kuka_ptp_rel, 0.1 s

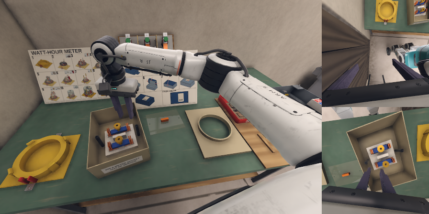R joints 89 8 -82 71 -94 97 90, 515 -7 120, 1 0 -100, 46 89 1, 34. L joints 150 -8 74 98 27 98 76, 139 506 412, 0 0 -100, 0 -100 0, 128. Torso joints 379. Base. Head -20 44. Camera 147 -28 492, 68 -25 -69, -34 -94 0

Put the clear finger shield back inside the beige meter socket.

R: PTP_REL {A1 -0.13, A2 3.58, A3 0.23, A4 2.19, A5 0.62, A6 0.20, A7 -12.12}
